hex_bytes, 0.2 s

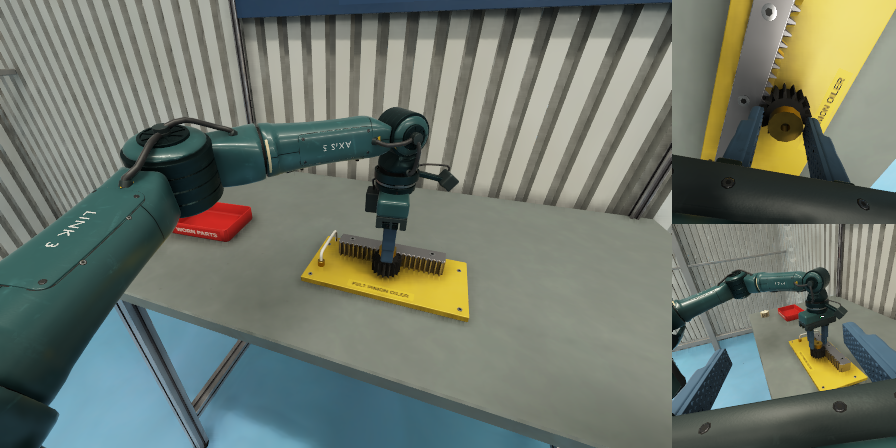R 325 87 155, -81 7 58, 57 -10 82, 110. L 95 312 432, 0 100 0, -21 0 -98, 40. Base. Camera 382, 0 52 86, 100 0 0

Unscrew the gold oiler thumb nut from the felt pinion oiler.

8008008008008008000007FE7FD805800801D58A22800800800
